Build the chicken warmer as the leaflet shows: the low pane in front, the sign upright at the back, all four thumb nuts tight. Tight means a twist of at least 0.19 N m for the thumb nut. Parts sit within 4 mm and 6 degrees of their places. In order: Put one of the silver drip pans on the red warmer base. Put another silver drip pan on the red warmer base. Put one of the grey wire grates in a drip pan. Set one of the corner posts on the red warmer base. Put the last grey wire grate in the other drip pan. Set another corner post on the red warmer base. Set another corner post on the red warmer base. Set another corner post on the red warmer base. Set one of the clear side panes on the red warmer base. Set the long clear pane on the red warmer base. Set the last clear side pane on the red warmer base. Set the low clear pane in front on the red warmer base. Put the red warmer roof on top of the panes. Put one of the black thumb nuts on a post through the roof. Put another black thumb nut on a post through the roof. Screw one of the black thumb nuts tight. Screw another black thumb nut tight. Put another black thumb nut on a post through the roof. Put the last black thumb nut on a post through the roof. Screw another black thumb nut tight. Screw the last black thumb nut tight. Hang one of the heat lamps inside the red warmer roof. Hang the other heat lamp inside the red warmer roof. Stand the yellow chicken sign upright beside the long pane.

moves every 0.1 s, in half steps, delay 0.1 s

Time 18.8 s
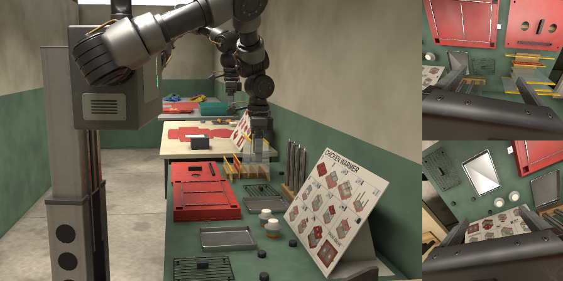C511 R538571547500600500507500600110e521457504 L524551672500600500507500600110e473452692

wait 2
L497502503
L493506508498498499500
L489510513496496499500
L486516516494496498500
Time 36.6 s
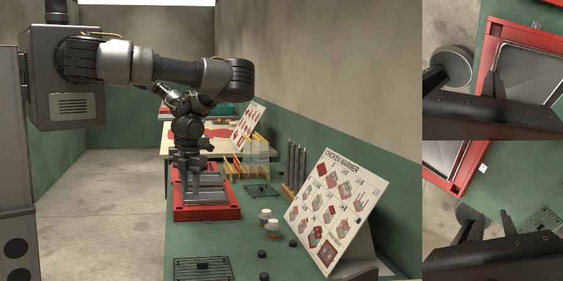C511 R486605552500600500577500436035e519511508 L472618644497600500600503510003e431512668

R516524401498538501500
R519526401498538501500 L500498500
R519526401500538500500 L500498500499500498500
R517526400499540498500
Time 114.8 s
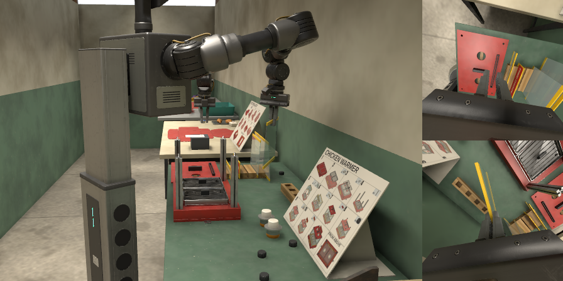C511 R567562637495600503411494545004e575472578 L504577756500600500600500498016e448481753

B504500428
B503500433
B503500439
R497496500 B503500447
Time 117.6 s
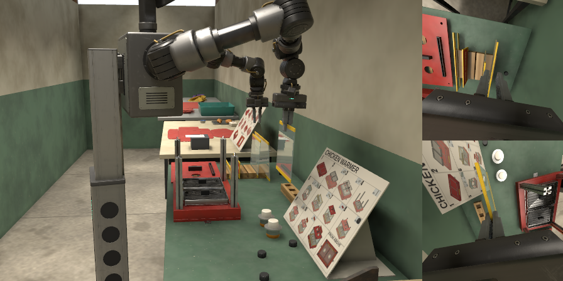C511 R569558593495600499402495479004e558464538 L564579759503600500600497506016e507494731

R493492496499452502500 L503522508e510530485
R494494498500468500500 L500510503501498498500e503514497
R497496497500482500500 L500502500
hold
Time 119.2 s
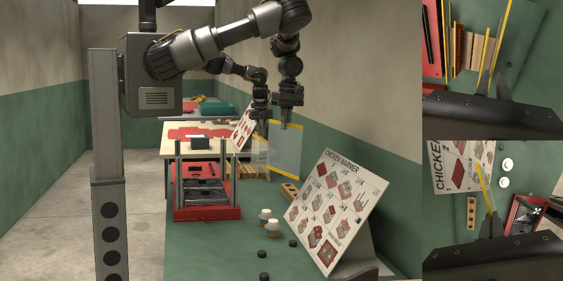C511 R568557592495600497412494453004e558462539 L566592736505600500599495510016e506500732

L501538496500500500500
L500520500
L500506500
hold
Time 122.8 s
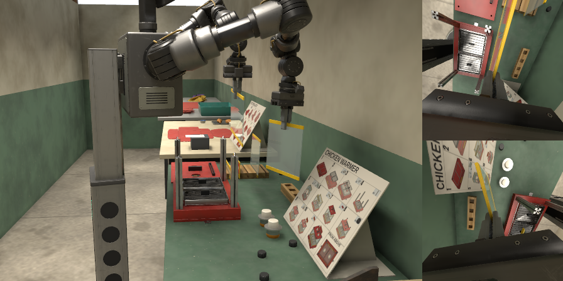C511 R568557592495600497412494453004e558462539 L526534641500600504600500509004e508444694

L467500443
L477502456
L481504467e503498469
L487502481e500496482
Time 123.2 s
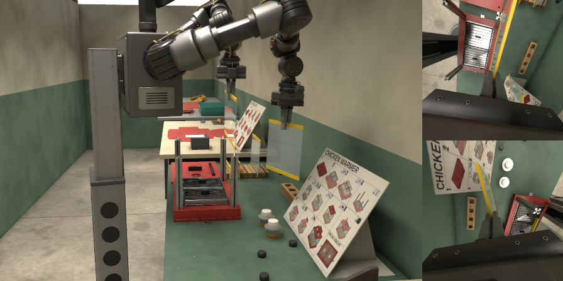C511 R568557592495600497412494453004e558462539 L520535630499600503600500509004e509444686

Le500498494
hold
hold
hold
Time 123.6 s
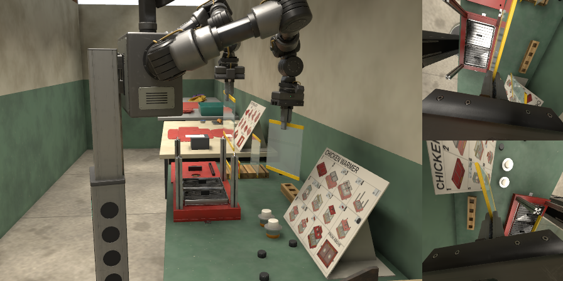C511 R568557592495600497412494453004e558462539 L519535630499600503600500509004e509444685

hold
L498508499
L498518499
L500520500
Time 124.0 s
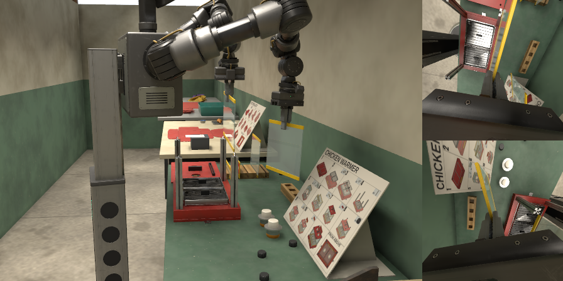C511 R567557592495600497412494453004e558462539 L519537629499600503600500509004e510445685

L500514500
L498510499
L498506496
L500502494
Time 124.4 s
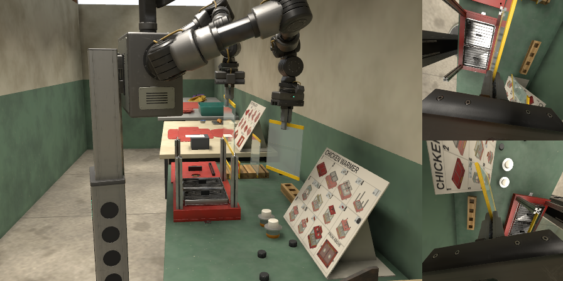C511 R568557592495600497412494453004e558462539 L520540629499600503600500509004e512447684

L500502494
L500504500498500499500
L499504504496500499500
L498504509
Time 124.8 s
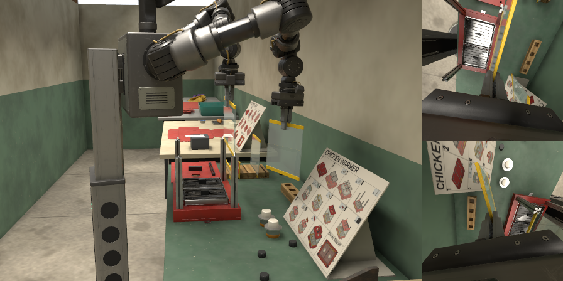C511 R568557592495600497412494453004e558462539 L520541629500600502600500509004e512448685

L498504509496500499500
hold
hold
L498498499
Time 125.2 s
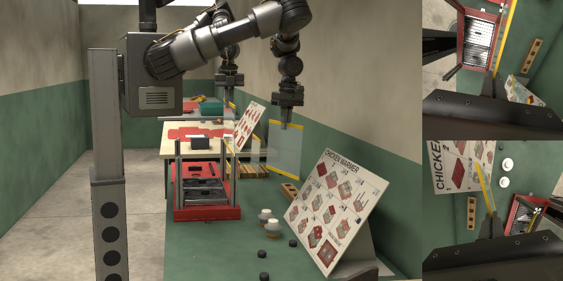C511 R568557592495600497412494453004e558462539 L519542630500600500600500509004e512449687

hold
L500502500
L500514503
L499532504
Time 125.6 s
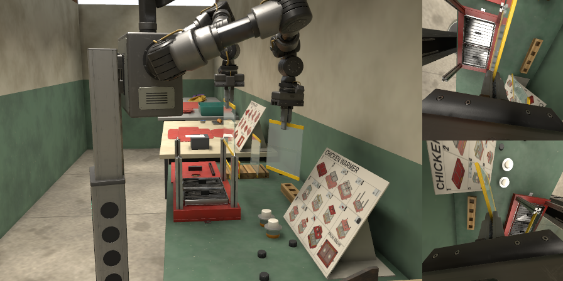C511 R568557592495600497412494453004e558462539 L520543630500600500600500509004e513450687

L497550503
L499564502e523542491
L500574500e525550487
L498582499e527560487
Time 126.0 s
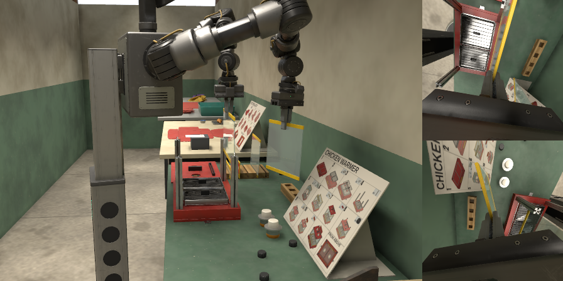C511 R568557592495600497412494453004e558462539 L520557630500600500600500509004e518460685

L497582500e526566488
L499582502e523566488
L500580500e519564487
L498576499e516562487
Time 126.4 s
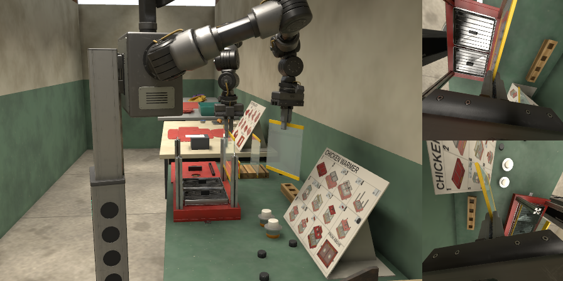C511 R568557592495600497412494453004e558462539 L520576630500600500600500509004e523474682

L497558500e511550491
L499540502e507534498
L500528500e504522495
L498520499
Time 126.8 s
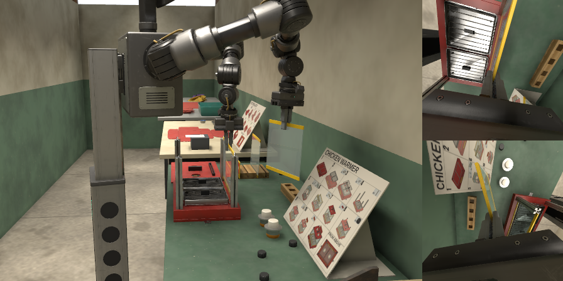C511 R568557592495600497412494453004e558462539 L520586630500600500600500509004e525483681

L498510499
L500504500500500500512
L499502502
L499502502
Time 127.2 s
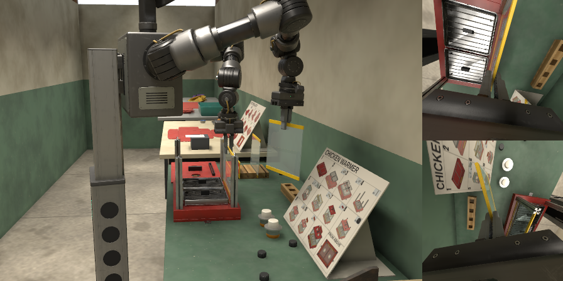C511 R568557592495600497412494453004e558462539 L519588630500600500600500509016e525484681

hold
L500496500
L498474499
L500452503
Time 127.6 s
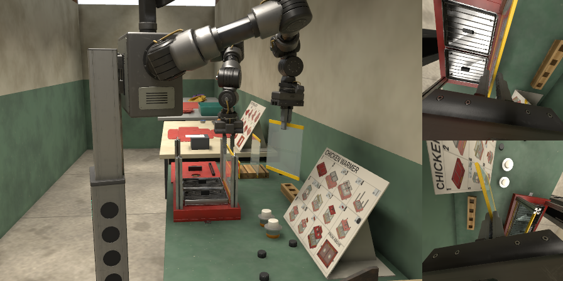C511 R568557592495600497412494453004e558462539 L519586630500600500600500509016e525483681

L506446518
L511450539
L521452568
L528454590500500503500e471456589
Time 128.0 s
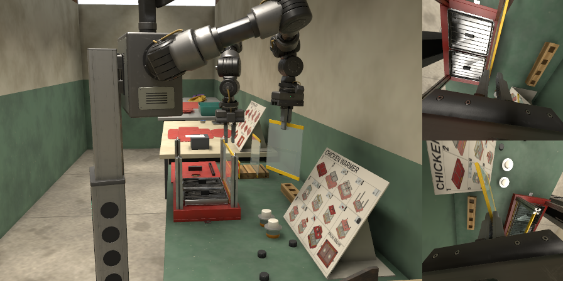C511 R568557592495600497412494453004e558462539 L522575638500600500600500509016e522474690

L533456600e464460593
L533462600e461466588
L533468600e458474585
L535474604e455480583
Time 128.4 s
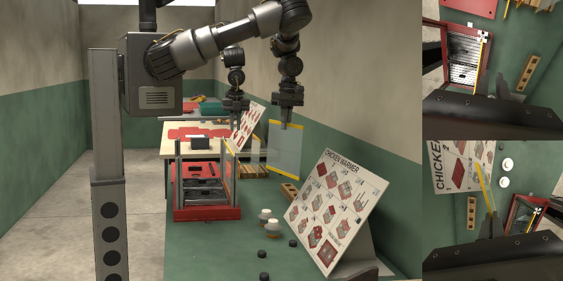C511 R568557592495600497412494453004e558462539 L529566660499600500600501509016e513466710

L535484604500500503500e459490573
L536492608e461496567
L535504607e466506558
L536512605e470512550
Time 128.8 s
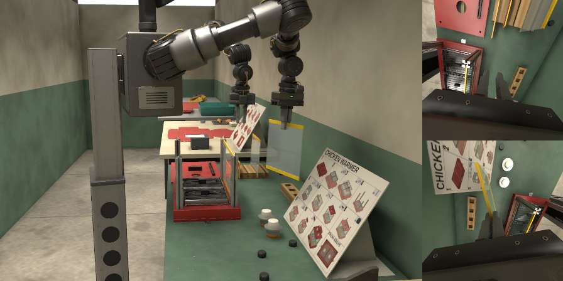C511 R568557592495600497412494453004e558462539 L537565682498600499600502509016e505465725

L536520602e476518540
L536524602
L534526601500500500500e484538537
L536528602e490542531
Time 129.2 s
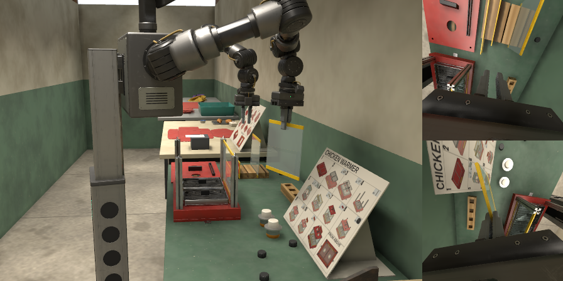C511 R568557592495600497412494453004e558462539 L545569705497600499600503509016e500471734

L536528602502498501500e493542523
L536528602e500546516
L534528601
L534528595e511544499
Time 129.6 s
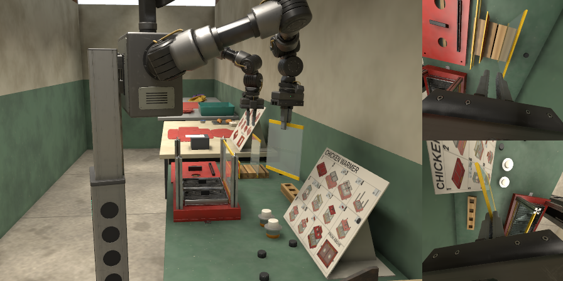C511 R568557592495600497412494453004e558462539 L552576727496600499599504510016e500480737

L530524581
L522522564500500500500
L518516547
L515512534
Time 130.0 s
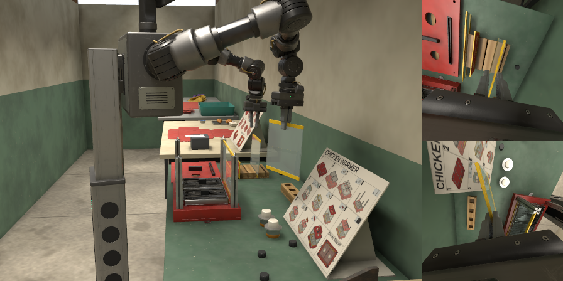C511 R568557592495600497412494453004e558462539 L558580742496600499599504510016e503487735

L507508519e509520489
L502504507e503514497
Le499506502
hold
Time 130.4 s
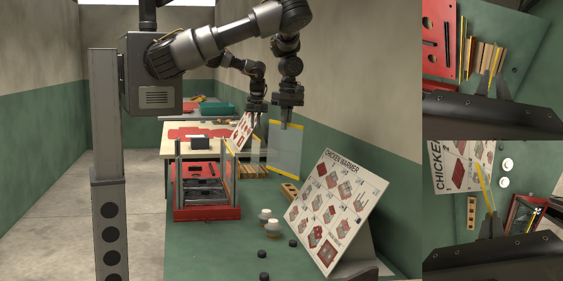C511 R568557592495600497412494453004e558462539 L559582745496600499599504510016e504490734

L498500499
hold
R498496499502498501500 L500502497
R497488497502492501500 L502508486502500501500
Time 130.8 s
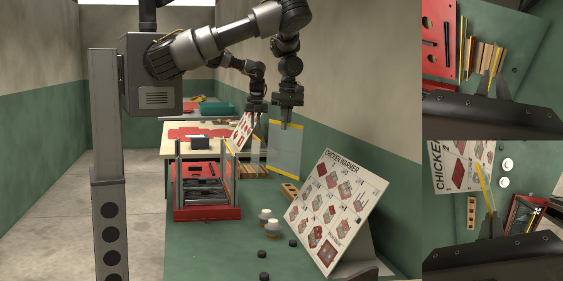C511 R567556592495600497412494453004e558462539 L559582744496600499599504510016e504490734

R497478495500484500500 L504518471500500503500
R495466490498476499500 L506528460
R495456488500470500500 L507538456
R494450489500466500500 L500544466500500503500
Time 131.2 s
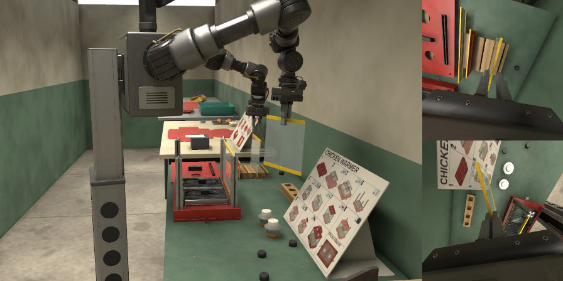C511 R567550590495600496421494439004e556457537 L560588737495600499599505510016e506494732

R494450489500464500500 L499544480
R493450486500464500500 L498538493
R493450486500464500500 L498530499498500499484
R492452488500466500500e477462490 L498516499
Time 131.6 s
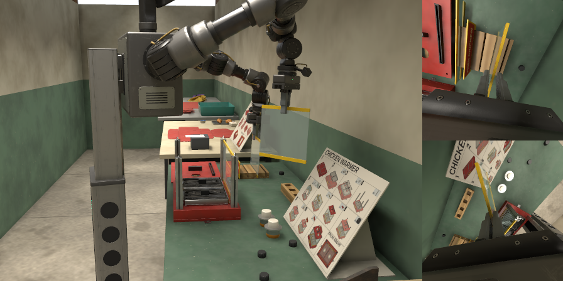C511 R565539588496600495440494420004e551450534 L560596734494600499599506510016e508500729

R494456489500470500500e477464493 L499506502
R495464490500476500500
R497476495500484500500
R500488497500492500500
